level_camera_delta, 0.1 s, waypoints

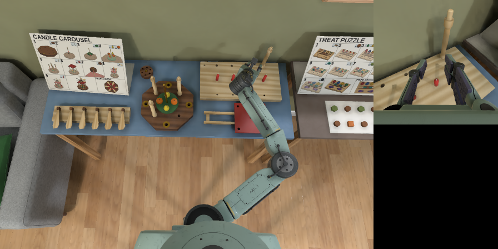R 322 1107 686, 42 58 70, 86 0 -51, 42. Base. Camera 1236, 0 94 33, 100 0 0

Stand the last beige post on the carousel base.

R525504515500494500500 B500500500
